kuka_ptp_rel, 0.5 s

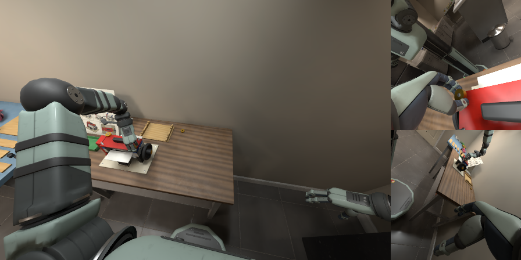R joints 117 105 81 116 84 -30 -136, 298 -391 190, 0 0 -100, 42 91 0, 79, tips 13 -7 104, 20 85 106, 5 85 105, -9 34 55. L joints 126 26 -8 79 6 -80 -174, 425 379 151, 1 -1 -100, 82 58 0, 19, tips 16 -23 104, 19 -55 105, 5 -54 105, -8 -36 47. Torso joints 815. Base. Camera 128 16 686, 65 12 -75, 18 -98 0

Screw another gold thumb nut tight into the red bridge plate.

R: PTP_REL {A1 0.02, A2 0.07, A3 0.03, A4 0.06, A5 0.04, A6 -0.01, A7 -0.01}
R: GRIP(79.3)
L: PTP_REL {A1 -2.48, A2 -10.52, A3 -11.71, A4 0.26, A5 -22.60, A6 0.25, A7 0.56}
L: GRIP(3.7)
L: SET_thumb({thumb_x 1.9, thumb_y -12.2, thumb_z -7.1})
L: SET_index({index_x -0.5, index_y 6.2, index_z -2.9})
L: SET_middle({middle_x -0.1, middle_y 6.1, middle_z -3.8})
